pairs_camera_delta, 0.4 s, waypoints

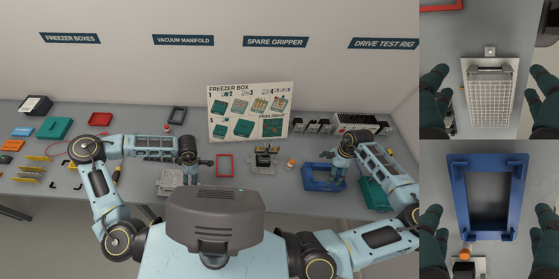R 516 127 909, 2 58 81, -7 81 -58, 112, tips 19 -66 131, 19 66 131, -19 66 131, -19 -66 131. L -72 154 915, 2 58 82, -9 81 -57, 101, tips 19 59 131, 19 -58 131, -19 -59 131, -19 59 131. Base. Camera 943, -3 -58 -82

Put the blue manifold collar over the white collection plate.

R: position x=+3 y=+0 z=+2 rotation rx=+0.3 ry=+0.4 rz=-0.2 index index_x=+0 index_y=+0 index_z=+0 middle middle_x=+0 middle_y=+0 middle_z=+0 ring ring_x=+0 ring_y=+0 ring_z=+0 | L: position x=+0 y=+0 z=+0 thumb thumb_x=+0 thumb_y=+0 thumb_z=+0 index index_x=+0 index_y=+0 index_z=+0 middle middle_x=+0 middle_y=+0 middle_z=+0 ring ring_x=+0 ring_y=+0 ring_z=+0 | base forward=+0 left=+0 turn_left=+0.0
